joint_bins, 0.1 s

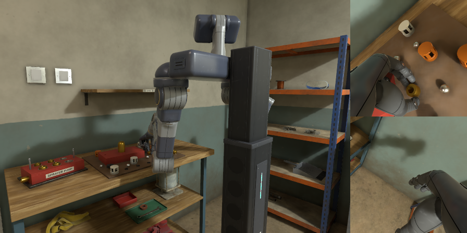R joints 95 50 -17 69 52 -104 -63, 231 -663 114, 0 0 -100, 100 0 0, 96, tips 15 -12 123, 21 106 124, 4 106 125, -13 107 122, -28 104 102. L joints -21 22 -11 93 -15 -84 31, 504 17 29, 0 0 -100, -100 -1 0, 27, tips 15 -25 125, 24 -67 126, 6 -68 125, -10 -40 66, -22 -39 60. Torso joints 575. Base. Camera -487 698 398, 74 -66 -13, -67 -74 0

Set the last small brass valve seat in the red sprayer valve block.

128 128 128 128 128 128 128 255 128 128 128 128 128 128 128 128 128 128 128 128 128 128 128 128 128 128 128 128 128 128 48 128 127 128 128 130 128 128 129 128 128 128 128 128 128 128 128 128 128 128
